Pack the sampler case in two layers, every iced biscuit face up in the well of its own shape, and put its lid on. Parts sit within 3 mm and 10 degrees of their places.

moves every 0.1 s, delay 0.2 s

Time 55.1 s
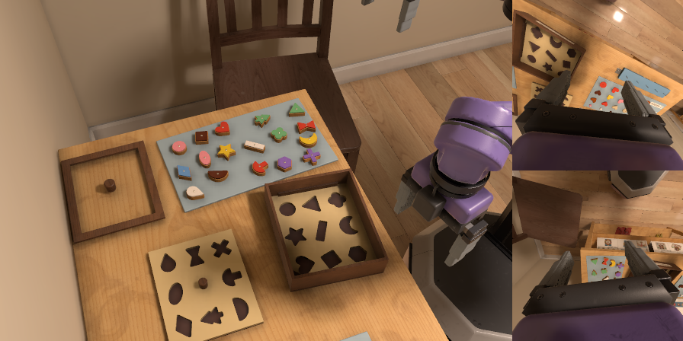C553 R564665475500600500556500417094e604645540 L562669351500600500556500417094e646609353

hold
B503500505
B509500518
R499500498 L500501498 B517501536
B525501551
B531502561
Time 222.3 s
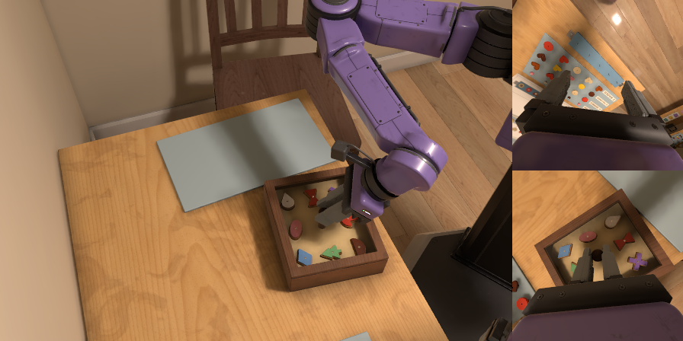C553 R529705382444582510517500599021e534649456 L579669298500600500581500441094e657609328

hold
R500501500500500500510
hold
R500501500
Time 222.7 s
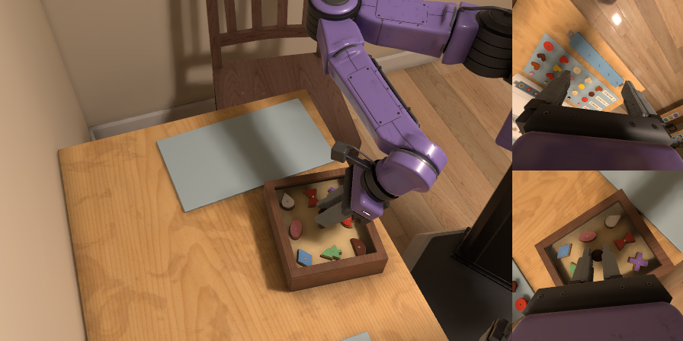C553 R529705382443582510517500599021e534650456 L579669298500600500581500441094e657609328

hold
R501498500500500498500
R502493500499500495500
R503485500498500489500
R504477500497500483500
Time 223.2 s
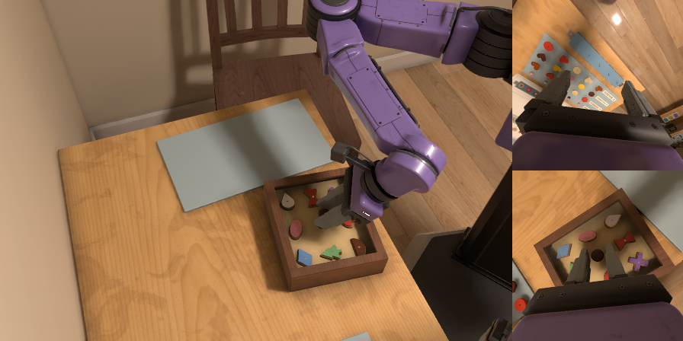C553 R529706382444582510517500599031e534650456 L579669298500600500581500441094e657609328

R505469499496500477500
R506463499495500473500
R507461498495500472500
R506464498496500474500
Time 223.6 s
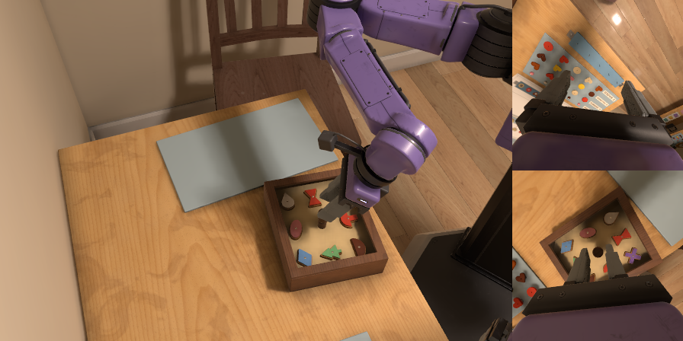C553 R530698382461592507517500599031e535648460 L579669298500600500581500441094e657609328

R505472499497500480500
R504480499497500486500
R503488500498500492500
hold
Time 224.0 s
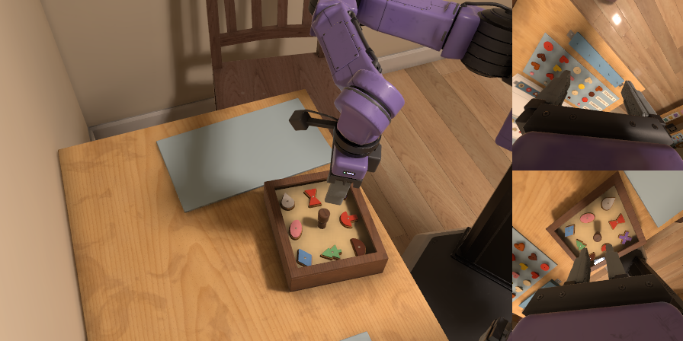C553 R533685381493600501516500599031e536645463 L579669298500600500581500441094e657609328

hold
hold
hold
hold
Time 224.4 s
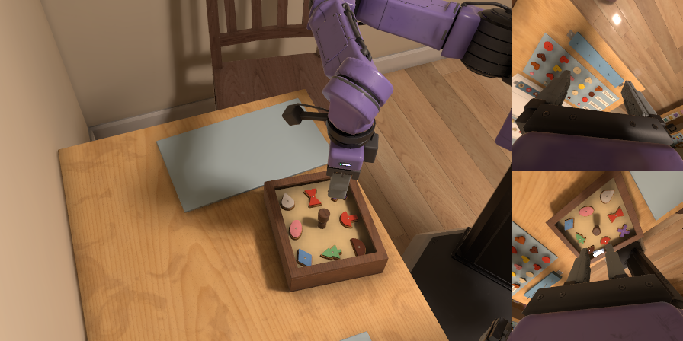C553 R533682381500600499516501599031e536645464 L579669298500600500581500441094e657609328

hold
hold
hold
hold
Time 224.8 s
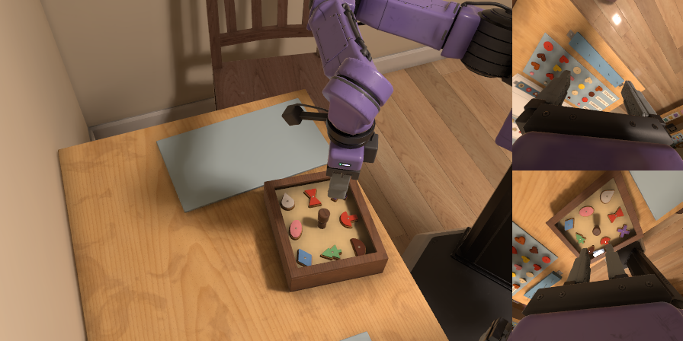C553 R533682381500600500516501599031e536645464 L579669298500600500581500441094e657609328

hold
hold
hold
hold
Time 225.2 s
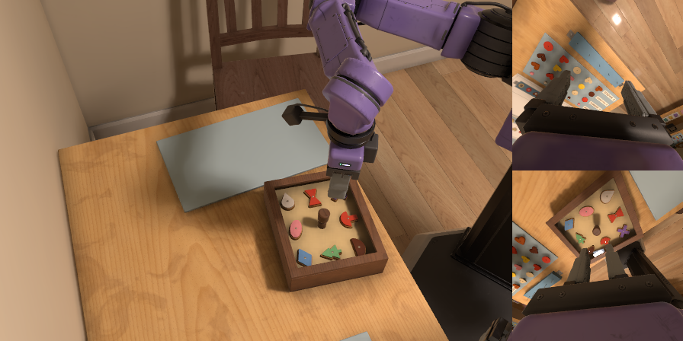C553 R533682381500600500516501599031e536645464 L579669298500600500581500441094e657609328

done
